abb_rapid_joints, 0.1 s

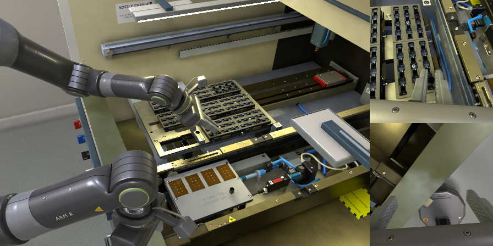R joints 59 -21 56 -6 -112 28, 596 65 1034, 0 0 -100, 0 -100 0, 110. L joints 11 42 92 16 -64 -143, 582 535 966, 61 36 -71, 50 -87 0, 11. Torso joints 822. Camera 780 -203 1618, -28 71 -64, 93 38 1
T_ROB_R: MoveAbsJ [58.8,-21.2,56.1,-5.6,-112.2,27.8], vmax, fine, tool0;
T_ROB_R: g_MoveTo 110.0;
T_ROB_L: MoveAbsJ [11.2,41.6,91.6,15.9,-64.5,-142.7], vmax, fine, tool0;
T_ROB_L: g_MoveTo 11.2;
Set_torso [822.3];

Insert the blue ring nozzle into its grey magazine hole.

T_ROB_L: MoveAbsJ [11.1,41.0,90.9,15.4,-63.8,-142.9], vmax, fine, tool0;
T_ROB_L: g_MoveTo 0.2;
